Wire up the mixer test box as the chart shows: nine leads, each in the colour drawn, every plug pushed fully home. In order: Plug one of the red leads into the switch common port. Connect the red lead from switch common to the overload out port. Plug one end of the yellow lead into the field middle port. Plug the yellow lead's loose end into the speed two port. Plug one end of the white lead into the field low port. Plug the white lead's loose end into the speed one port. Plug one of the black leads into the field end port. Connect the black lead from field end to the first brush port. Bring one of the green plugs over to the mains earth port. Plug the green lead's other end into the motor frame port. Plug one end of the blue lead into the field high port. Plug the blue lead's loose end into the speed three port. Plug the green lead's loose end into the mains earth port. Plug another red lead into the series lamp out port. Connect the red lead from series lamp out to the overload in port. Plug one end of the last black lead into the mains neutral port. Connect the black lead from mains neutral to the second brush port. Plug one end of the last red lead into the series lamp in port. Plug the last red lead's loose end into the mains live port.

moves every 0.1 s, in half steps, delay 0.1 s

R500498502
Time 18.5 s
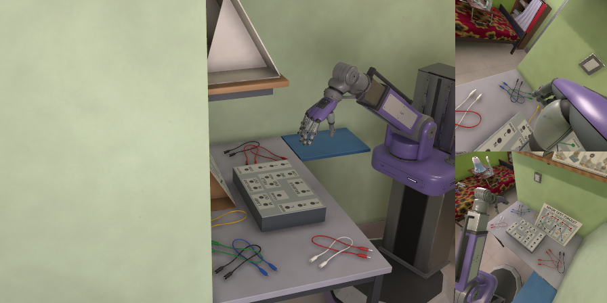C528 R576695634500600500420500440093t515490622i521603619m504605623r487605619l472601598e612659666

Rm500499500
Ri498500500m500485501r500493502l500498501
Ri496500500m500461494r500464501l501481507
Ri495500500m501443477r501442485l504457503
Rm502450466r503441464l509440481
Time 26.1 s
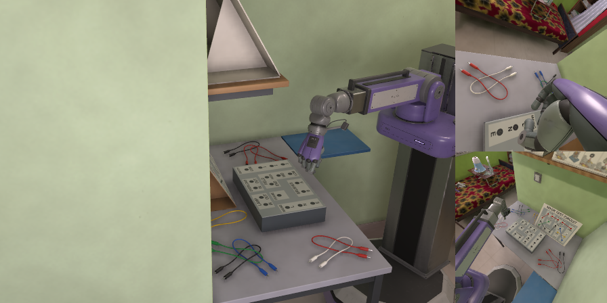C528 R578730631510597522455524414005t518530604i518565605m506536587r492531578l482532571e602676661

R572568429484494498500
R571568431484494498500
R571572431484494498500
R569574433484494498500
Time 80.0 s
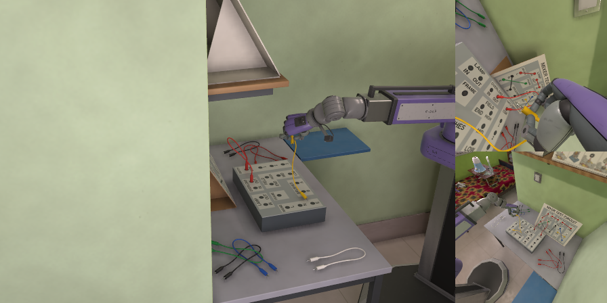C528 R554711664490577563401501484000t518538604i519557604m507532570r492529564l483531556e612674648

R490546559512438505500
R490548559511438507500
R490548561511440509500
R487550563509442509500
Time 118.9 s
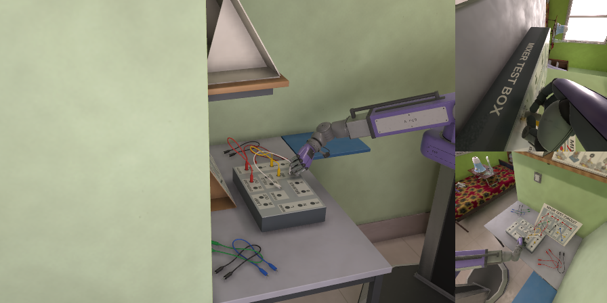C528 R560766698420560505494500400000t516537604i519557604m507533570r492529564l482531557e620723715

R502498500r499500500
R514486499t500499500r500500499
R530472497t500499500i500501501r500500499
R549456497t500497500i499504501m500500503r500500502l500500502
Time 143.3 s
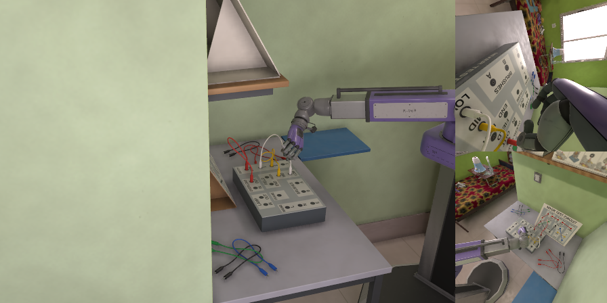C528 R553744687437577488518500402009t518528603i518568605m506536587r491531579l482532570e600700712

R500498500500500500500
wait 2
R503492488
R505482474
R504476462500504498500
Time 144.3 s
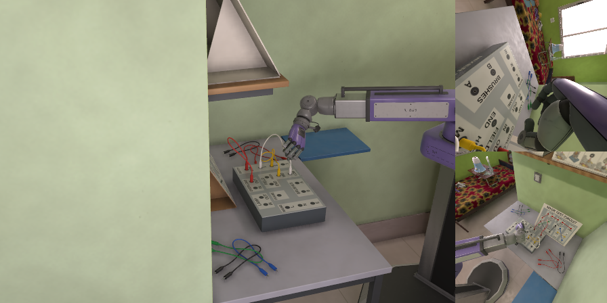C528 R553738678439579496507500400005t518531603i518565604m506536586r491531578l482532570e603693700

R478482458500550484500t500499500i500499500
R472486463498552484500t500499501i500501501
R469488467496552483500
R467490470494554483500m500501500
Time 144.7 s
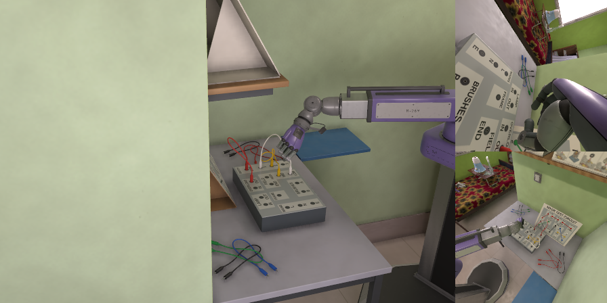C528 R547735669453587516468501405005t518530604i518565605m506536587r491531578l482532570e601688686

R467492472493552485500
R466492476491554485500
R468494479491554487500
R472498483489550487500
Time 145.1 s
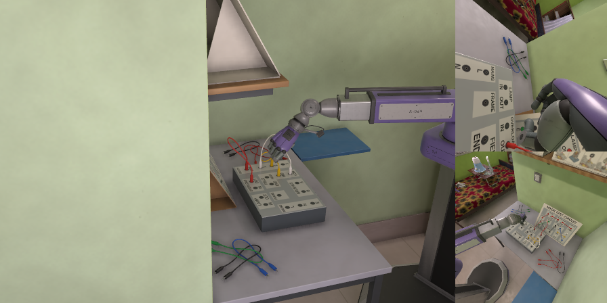C528 R542734665469592525439501421006t518530604i518565605m506536586r491531578l482532570e596685675

R477500486489544489500
R483502490491536493500
R489504493494528495500
R494504497496516498500
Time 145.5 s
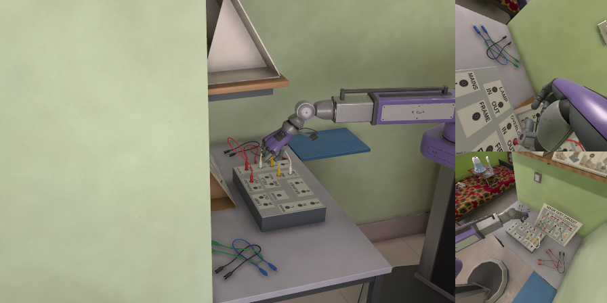C528 R538735662483595525419501442006t518530604i518565605m506537586r491531578l482532570e591685669

hold
hold
hold
hold
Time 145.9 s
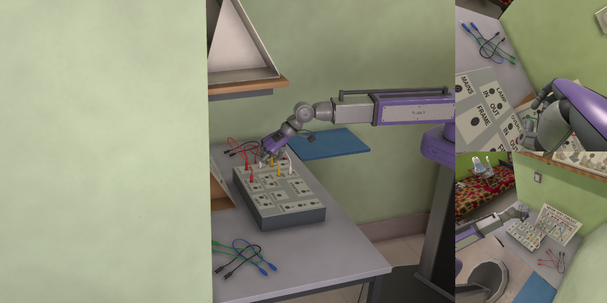C528 R537735662485596525416501446006t518530604i518565605m506537586r491531578l482532570e591685669

B501502500
B507508500
B517517500
B526526501
B534534501
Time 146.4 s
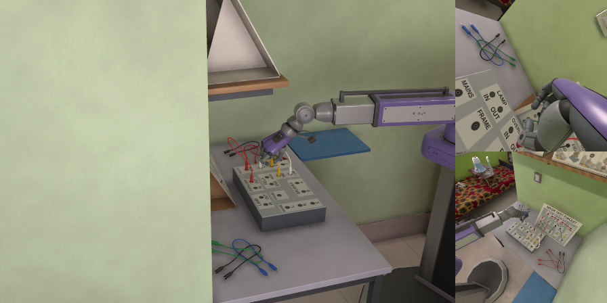C528 R536735656485596524416501446006t518530604i518565605m506537586r491531578l482532570e590685659

R500500496 B539540500
B541543500
B542544501
B540541501
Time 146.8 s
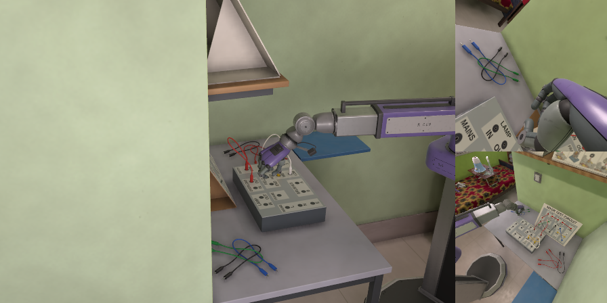C528 R533735631485596525416501445006t518530604i518565605m506537586r491531578l482532570e587685634

B535536501
B528529501
B520520500
B510510500
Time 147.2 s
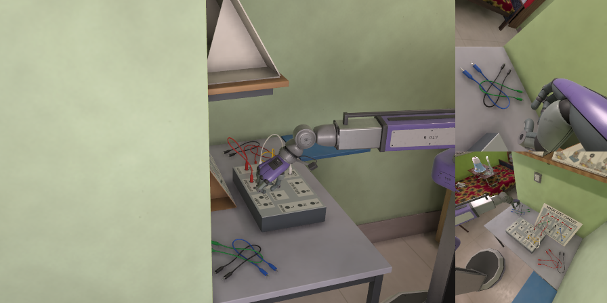C528 R531735609485596525416501445006t518530604i518565605m506537586r491531578l482532570e585685616

hold
hold
hold
hold
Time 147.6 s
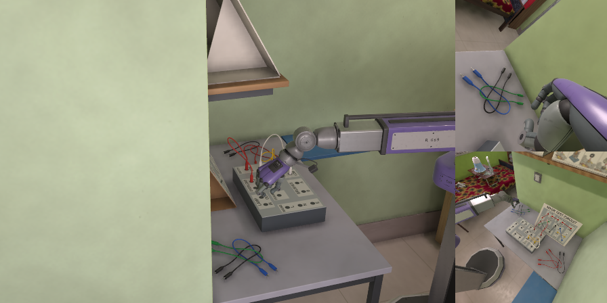C528 R531735608485596525416501445006t518530604i518565605m506537586r491531578l482532570e584685615

hold
hold
R496492496498508498500
R491488489494518497500
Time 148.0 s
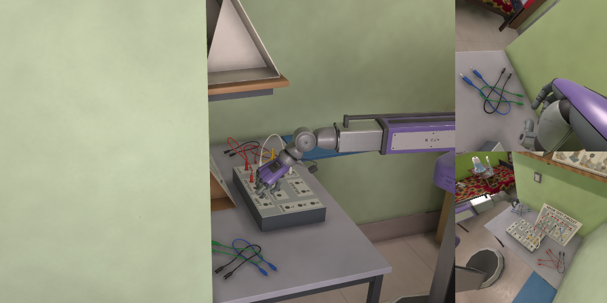C528 R530735608486596525415501447006t518530604i518565605m506537586r491531578l482532570e584685615

R482498478490530495500
R473514467489538495500
R461534453487546495500
R454548443485552494500
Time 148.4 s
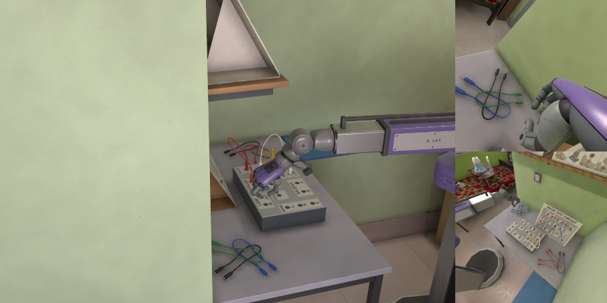C528 R526736603494598520406502466006t518530604i518565605m506537586r491531578l482532570e578686606

R449560434484554496500
R447566432484554498500
R449570430484552500500
R451570432482552502500
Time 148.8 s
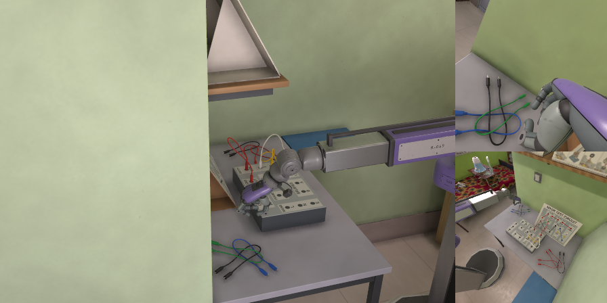C528 R516749589503600509400503503006t518530604i518566605m506537586r491531578l482532570e565698590

R453572435481552504500
R454572439483552506500
R459564447485550506500
R469556456487544507500i500499500
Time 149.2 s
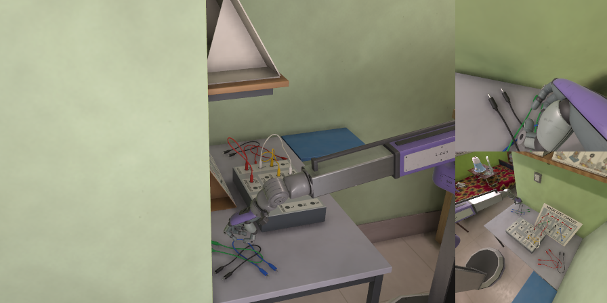C528 R505766574501600495410503542006t518530604i518566605m506537586r491531578l482532570e555711575

R479546472489534505500
R490538481493522505500
R495520491
hold
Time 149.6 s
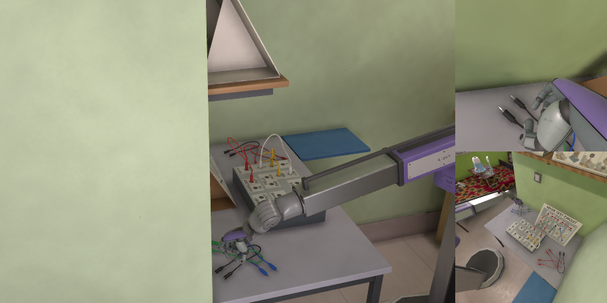C528 R501774569497599490418503557006t518530604i518565605m506537586r491531578l482532570e551719569

R502498502498500500500
hold
R502498502500500500500
hold
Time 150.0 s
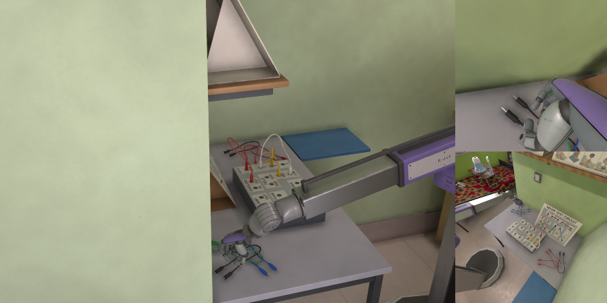C528 R501774569497599490418503558006t518530604i518565605m506537586r491531578l482532570e551719569

R500500500
R496510496
R493522489500498500500
R490530483500496500500
R488536481500494500500
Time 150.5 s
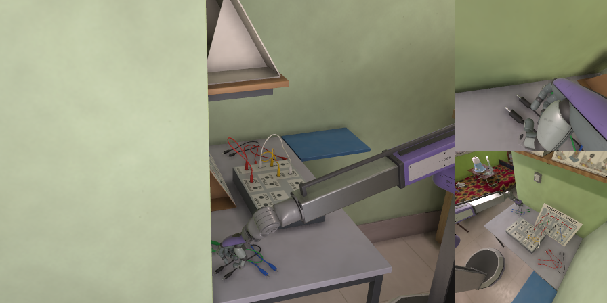C528 R499780566497599490417503556006t518530604i518565605m506537586r491531578l482532570e550722567

R491536487
R498532496
R502522500
R502514500
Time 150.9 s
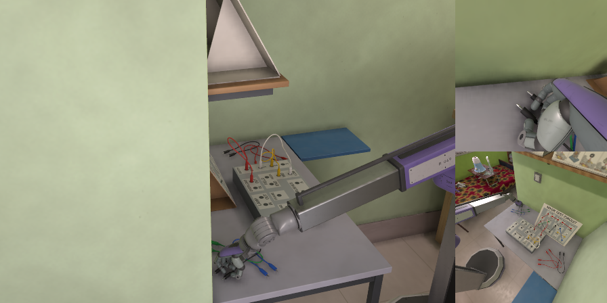C528 R499786565497599490417503555005t518530604i518564605m506537586r491531578l482532570e548728566

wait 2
Rt500502500i500499501
Rt500505500i500496500
hold
Rt500504500i501496500
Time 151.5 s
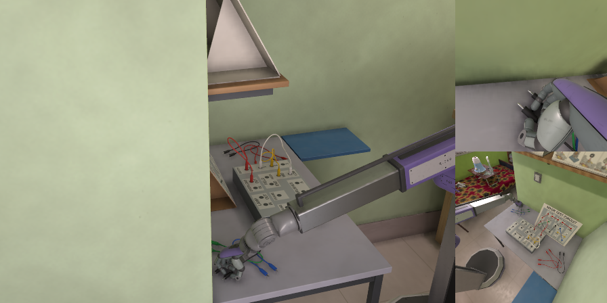C528 R498786565497599489417503555001t518533604i519561604m506537586r491531578l482532570e548729566

Ri501496500
Rt500498500i500500501
Rt500500499i500499499m500499499r500500498l501500500
Rt500503498i500497498m500498496r500499496l501499496
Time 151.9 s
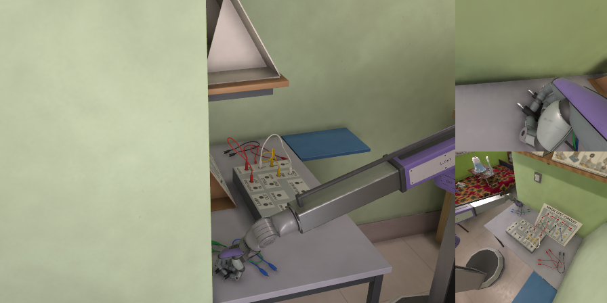C528 R499786565497599489417503555000t518534604i519558603m506537586r491531578l482532570e548729566

Rt500505498i500496498l502499496
Rm500498496r500499496l502499496
Rt501505498i501494498m500498496r500499496l502500496
Rm500498496r500499496l501499496
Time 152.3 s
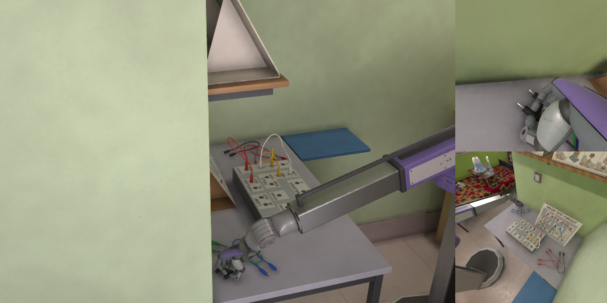C528 R499786565497599489417503555000t518536603i519558603m507534581r491530574l483531564e548729566

Rm500499496r500499496l501499496
Rm500499496r500499496l500499496
Rm500499496r500499496
Rm500499496r500499496
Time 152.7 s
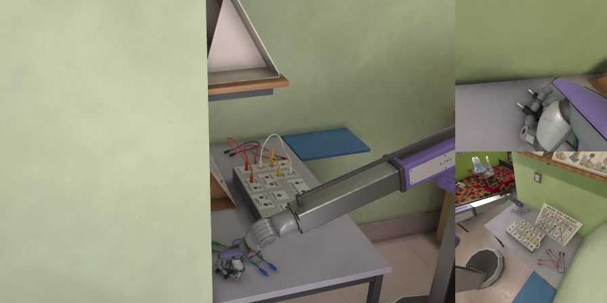C528 R499786565497599489417503555000t518537603i519558603m507532576r492529569l483530559e548729566

Rm500499496r500500496l500501499
hold
R502498500t500509495i502490494m500501498
R502488500t501515491i503485490r500501498
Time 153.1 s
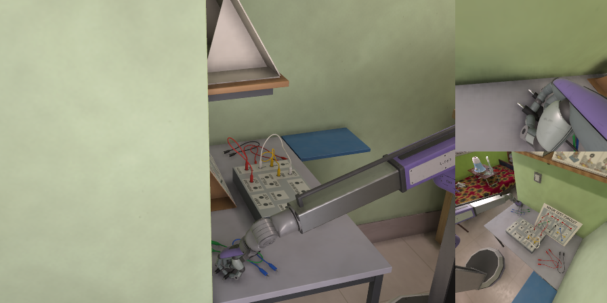C528 R499786565497599489417503555000t518537603i519558603m507532572r492529566l483531557e548729566

R502476502t502516490i504484489m500501499r500500497
R506460503t503517489i504483488m500500499
R512444503t503518489m500500499r500500497l501500500
R518430504i504484489m500500499
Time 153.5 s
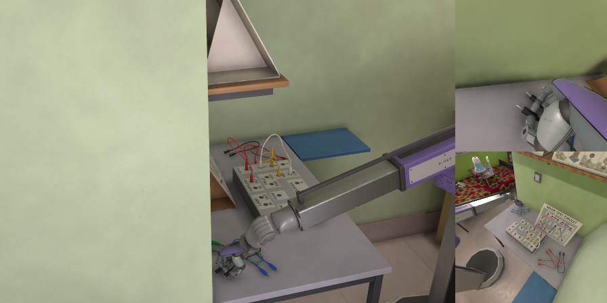C528 R499781565497599490417503555000t518537604i519556603m507532571r492529565l483531557e549723566

R521414506
R523404507500498500500
R524396505
R526396505502496498500
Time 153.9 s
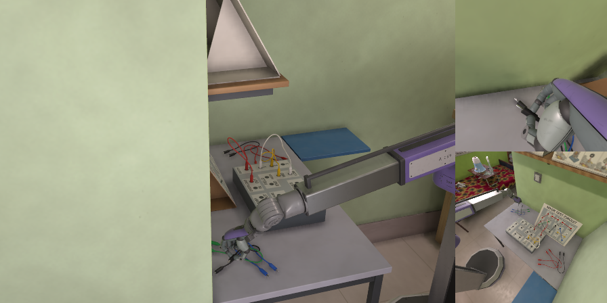C528 R504760566497599489416503554000t517537604i519556603m507532570r492529565l483531556e554706568

R526396505504492496500
R526396505509484495500
R524396505515476492500
R524396505521468490500
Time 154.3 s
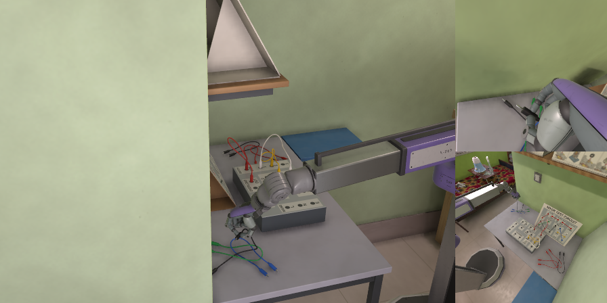C528 R509739567501600496411503546000t517537604i519556603m507532570r492529565l483531556e559688569

R524400503525462491500
R524408501529458491500
R524418501531458493500
R522422502531458495500t504518487
